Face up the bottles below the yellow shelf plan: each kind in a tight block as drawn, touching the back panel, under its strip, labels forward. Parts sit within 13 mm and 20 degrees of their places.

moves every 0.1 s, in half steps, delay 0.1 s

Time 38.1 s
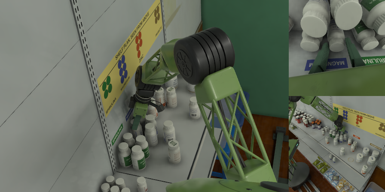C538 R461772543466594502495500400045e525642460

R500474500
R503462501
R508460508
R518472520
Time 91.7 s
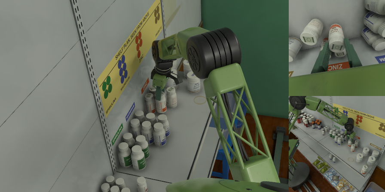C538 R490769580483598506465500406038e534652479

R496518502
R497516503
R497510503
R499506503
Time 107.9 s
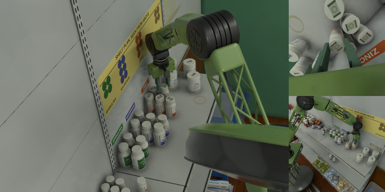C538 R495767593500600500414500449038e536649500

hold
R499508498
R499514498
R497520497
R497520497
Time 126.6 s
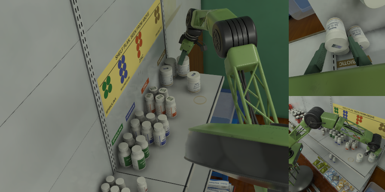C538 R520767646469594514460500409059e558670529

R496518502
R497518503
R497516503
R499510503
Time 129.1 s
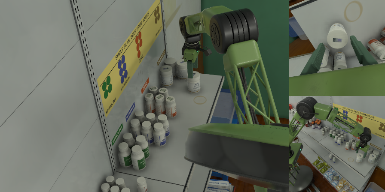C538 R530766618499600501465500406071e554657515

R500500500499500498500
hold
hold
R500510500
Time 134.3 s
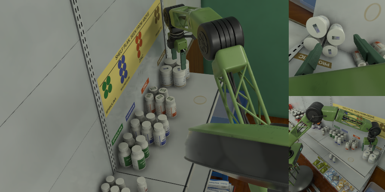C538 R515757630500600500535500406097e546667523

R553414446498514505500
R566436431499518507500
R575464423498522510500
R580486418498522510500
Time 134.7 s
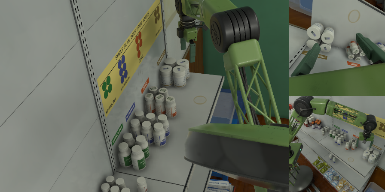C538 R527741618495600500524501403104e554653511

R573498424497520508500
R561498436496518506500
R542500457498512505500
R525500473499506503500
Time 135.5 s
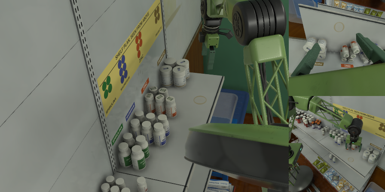C538 R544740601488599499508500400104e567638493

hold
hold
hold
hold
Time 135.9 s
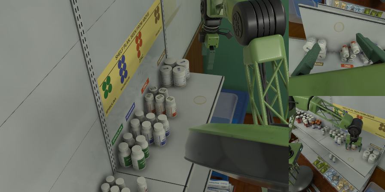C538 R544740601488599499508500400104e567638493

hold
hold
hold
hold
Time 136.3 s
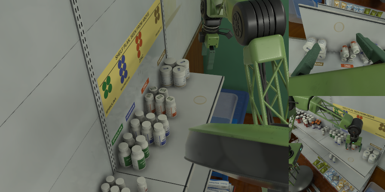C538 R544740601488599499508500400104e567638493

done
